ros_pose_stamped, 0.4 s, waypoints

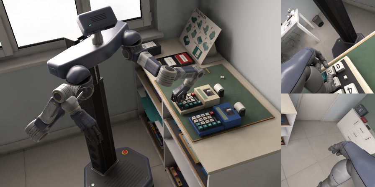R 277 -365 319, 1 0 -100, 100 1 1, 96, tips 15 -12 123, 21 106 124, 4 106 125, -13 107 122, -28 104 102. L 327 320 52, 1 0 -100, 58 81 0, 10, tips 18 -29 107, 18 -62 109, 7 -46 63, -10 -42 56, -22 -42 51. Base. Camera 1175 -1051 1406, -50 60 -62, 80 60 -7
right_pose: {position: {x: 0.2771, y: -0.3647, z: 0.3192}, orientation: {x: 0.705, y: 0.709, z: 0.002, w: 0.001}}
right_gripper: {position: 0.0960}
right_thumb: {thumb_x: 0.0149, thumb_y: -0.0120, thumb_z: 0.1231}
right_index: {index_x: 0.0211, index_y: 0.1057, index_z: 0.1242}
right_middle: {middle_x: 0.0039, middle_y: 0.1063, middle_z: 0.1253}
right_ring: {ring_x: -0.0125, ring_y: 0.1067, ring_z: 0.1216}
right_little: {little_x: -0.0281, little_y: 0.1044, little_z: 0.1022}
left_pose: {position: {x: 0.3271, y: 0.3202, z: 0.0523}, orientation: {x: 0.305, y: 0.952, z: 0.002, w: 0.002}}
left_gripper: {position: 0.0103}
left_thumb: {thumb_x: 0.0175, thumb_y: -0.0286, thumb_z: 0.1072}
left_index: {index_x: 0.0177, index_y: -0.0624, index_z: 0.1088}
left_middle: {middle_x: 0.0066, middle_y: -0.0455, middle_z: 0.0630}
left_ring: {ring_x: -0.0105, ring_y: -0.0421, ring_z: 0.0565}
left_little: {little_x: -0.0221, little_y: -0.0420, little_z: 0.0508}
base: {forward: 0.0000, left: 0.0000, turn_left: 0.000}

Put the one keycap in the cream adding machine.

right_pose: {position: {x: 0.2769, y: -0.3649, z: 0.3193}, orientation: {x: 0.705, y: 0.709, z: 0.002, w: 0.002}}
left_pose: {position: {x: 0.3301, y: 0.3356, z: 0.0704}, orientation: {x: 0.344, y: 0.939, z: 0.002, w: 0.002}}
left_gripper: {position: 0.0212}
left_thumb: {thumb_x: 0.0166, thumb_y: -0.0216, thumb_z: 0.1072}
left_index: {index_x: 0.0167, index_y: -0.0714, index_z: 0.1078}
left_middle: {middle_x: 0.0066, middle_y: -0.0455, middle_z: 0.0690}
left_ring: {ring_x: -0.0094, ring_y: -0.0388, ring_z: 0.0621}
left_little: {little_x: -0.0221, little_y: -0.0398, little_z: 0.0550}
base: {forward: 0.0002, left: 0.0000, turn_left: 0.000}
